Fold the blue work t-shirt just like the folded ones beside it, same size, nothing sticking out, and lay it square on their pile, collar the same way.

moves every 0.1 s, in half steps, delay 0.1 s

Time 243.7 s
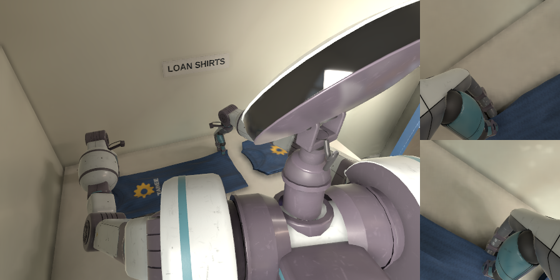C538 R516734520513592463470540587009t521544653i530572654m506573654e590654431 L380732473513592462531460414008t522456653i530428654m506427654e417682364

R498496504504500502500t500498500i500502500m500501500 L498494504504500502500t500501500i500499500m500499500
R496494506504500502500t500496500i499504500m500504500 L498494506506500502500t500502500i500496500m500497500
R498496506504500500500t500501500i499500500m500500499 L498498504t500501500i500499500m500499500
R498494506504500502500t500497500i500503500m500503500e510492502 L498496506504500500500t500504500i500495500m500495500
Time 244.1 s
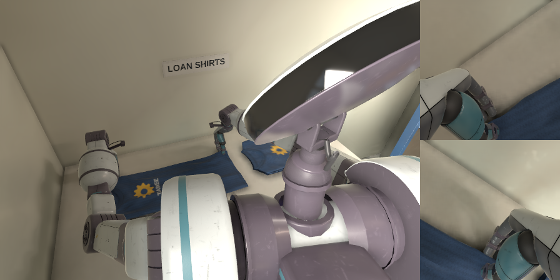C538 R516732521512593466469536588017t521539654i530577655m506577655e591654431 L379731474512593466531464412016t521460653i530424655m506424654e417683363

R498492506506500502500t500500499i500501500m500501500 L498492506506500502500t500501500i500499500m500499500
R500490506508500502500t500496500i500504500m500504500 L498490506506500502500t500504500i500496500m500496500
R500490504508500502500t500499500i500501500m500501500 L498488504508500502500t500501500i500499500m500499500
R498486504508500504500t500496500i500503500m500503500 L498486504508500504500t500505500i500495500m500496500
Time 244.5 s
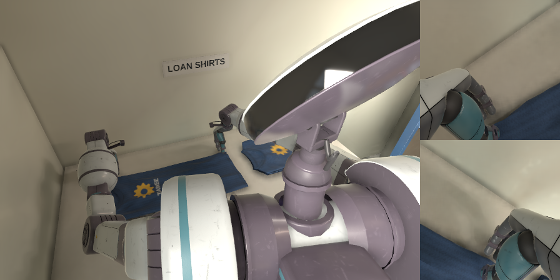C538 R515731523511595470469532590021t521537653i529579655m506579654e593653431 L379730476511595470531468411023t521464653i530421655m506420654e417683362

R496480506508500504500t500499500i500501500m500501500 L498482504510500504500t500501500i500499500m500499500
R498474506512500504500t500495500i500504500m500504500 L498474506512500504500t500504500i500496500m500496500
R500466504516500506500t500499500i500501500m500501500 L498466504516500506500t500501500i500499500m500499500
R502458498516500508500t500496500i500504500m500504500 L502458498518500506500t500504500i500496500m500496500
